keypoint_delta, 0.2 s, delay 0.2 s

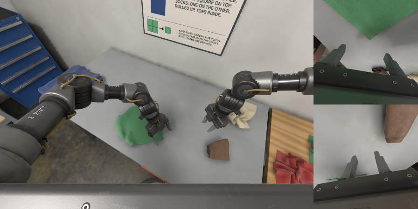R 263 622 310, -17 98 -5, 30 0 -95, 44. L 36 682 278, 38 86 -33, 67 -1 74, 100. Base. Head 0 54. Camera 1560, 0 81 58, 100 0 0

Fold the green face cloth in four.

R503500499500500500500500500 L502500499500500499500500500 B500500522
